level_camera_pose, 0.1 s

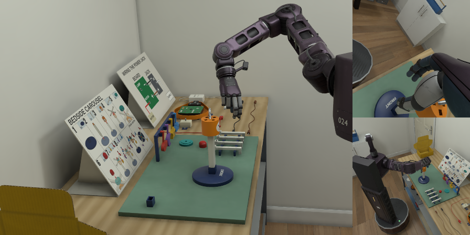R 157 499 1416, -2 100 0, 14 0 -99, 41, tips 13 13 105, 20 66 106, 5 66 106, -8 33 56, -17 33 50. Base. Camera 730, -2 34 94, 100 7 0
R539625604498600500514500401041t500500500i500500500m500500500r500500500l500500500 B500500500

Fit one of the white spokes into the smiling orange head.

R547633616499600501501501400031t500504500i500495500m500494500
